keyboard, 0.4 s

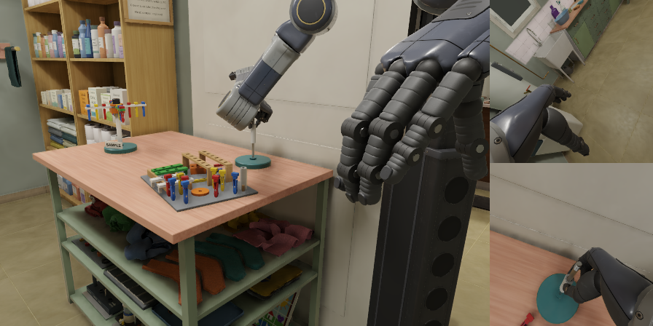R 35 254 1385, -24 94 25, 75 1 66, 7, tips 15 31 124, 15 61 125, 6 45 62, -10 43 56, -22 42 51. L 135 86 267, 0 100 0, 96 0 27, 96, tips 15 12 123, 21 -106 124, 4 -106 125, -13 -107 122, -28 -104 102. Base. Camera 1215, 0 28 96, 100 0 0

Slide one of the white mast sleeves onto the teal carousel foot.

R> f53 x7
